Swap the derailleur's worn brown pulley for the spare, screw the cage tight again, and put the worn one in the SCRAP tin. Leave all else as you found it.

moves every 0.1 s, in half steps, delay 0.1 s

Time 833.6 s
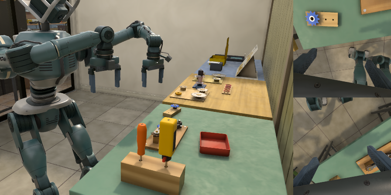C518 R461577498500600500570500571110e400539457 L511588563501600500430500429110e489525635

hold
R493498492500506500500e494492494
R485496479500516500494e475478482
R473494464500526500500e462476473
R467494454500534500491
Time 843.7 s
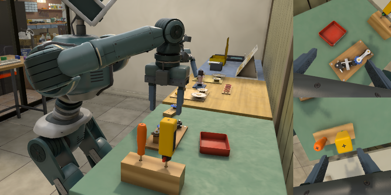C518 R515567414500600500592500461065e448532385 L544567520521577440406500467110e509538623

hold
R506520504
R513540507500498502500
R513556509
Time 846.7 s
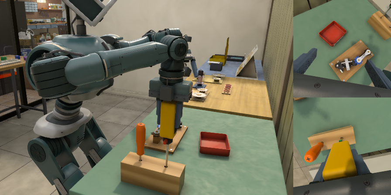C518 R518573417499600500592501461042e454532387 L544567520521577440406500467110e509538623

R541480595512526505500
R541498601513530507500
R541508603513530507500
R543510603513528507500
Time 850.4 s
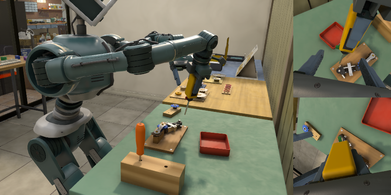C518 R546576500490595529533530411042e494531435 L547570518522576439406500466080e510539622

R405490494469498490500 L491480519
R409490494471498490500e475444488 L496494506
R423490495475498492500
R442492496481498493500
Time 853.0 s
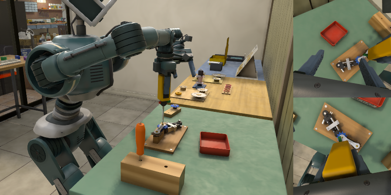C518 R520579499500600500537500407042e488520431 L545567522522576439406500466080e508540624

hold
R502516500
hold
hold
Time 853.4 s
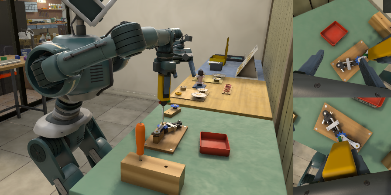C518 R520579499500600500537500407042e488520431 L545567521522576439406500466080e508540624

hold
hold
hold
hold
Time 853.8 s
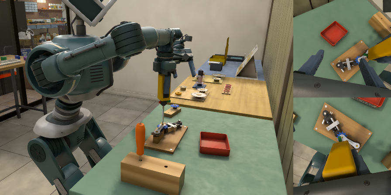C518 R520578499500600500537500407042e488520431 L545567521522576439406500466080e508540624

hold
hold
hold
hold
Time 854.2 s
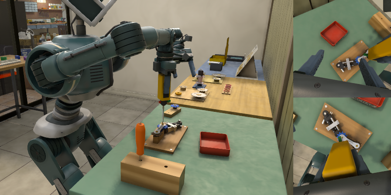C518 R520578499500600500537500407042e488520431 L545567521522576439406500466080e508540624

hold
hold
R500520502
R500518500
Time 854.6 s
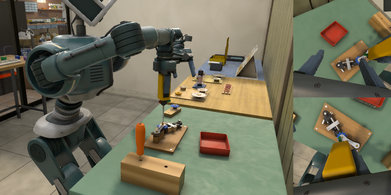C518 R520578499500600500537500407042e488519431 L545567521522576439406500466080e508540624

hold
hold
hold
hold
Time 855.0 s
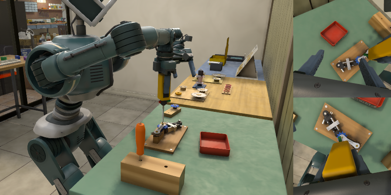C518 R520578499500600500537500407042e488519431 L545567521522576439406500466080e508540624

hold
hold
hold
R502506500
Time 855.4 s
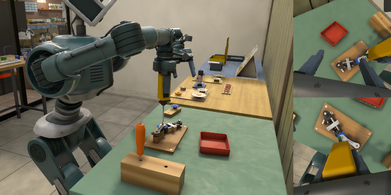C518 R520578499500600500537500407042e488519431 L545567521522576439406500466080e508540624

R500490498
R498472494
R493456482
R480466449
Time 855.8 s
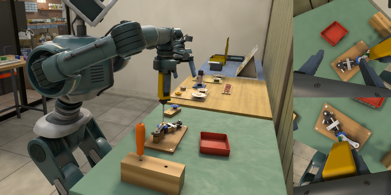C518 R520574498500600500537500407042e487517429 L546567522522576439406500466080e508540624

R468488420
R469512424
R478528447
R490532475
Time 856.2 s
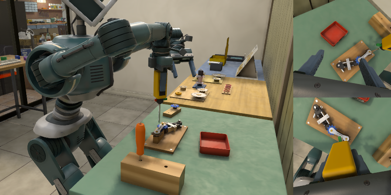C518 R514574483501600501537501407042e480519415 L545567521522576439406500466080e508540624

R497526492
R500522500
R500520500
R500514502
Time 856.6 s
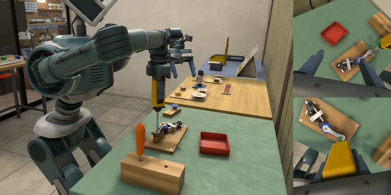C518 R513579481500600500537500407042e480521414 L545567521522576439406500466080e508540624

hold
hold
hold
hold
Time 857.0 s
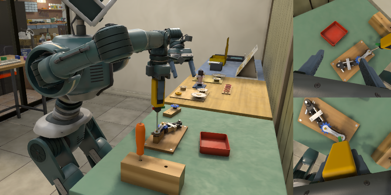C518 R513579481500600500537500407042e480521414 L545567521522576439406500466080e508540624

hold
hold
hold
hold
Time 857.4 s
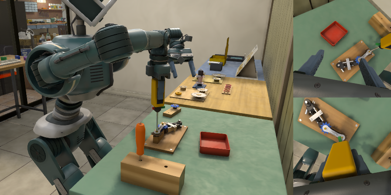C518 R513579481500600500537500407042e480521414 L545567522522576439406500466080e508540624

hold
hold
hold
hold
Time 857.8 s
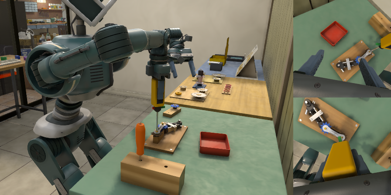C518 R513578481500600500537500407042e480521414 L545567522522576439406500466080e508540624

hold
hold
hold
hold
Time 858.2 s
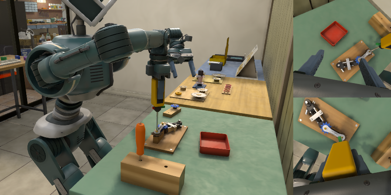C518 R513578481500600500537500407042e480521414 L545567522522576439406500466080e508540624

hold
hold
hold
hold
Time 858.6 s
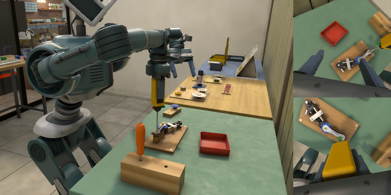C518 R513578481500600500537500407042e480520414 L545567522522576439406500466080e508540624

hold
R502518500
R502518500
hold
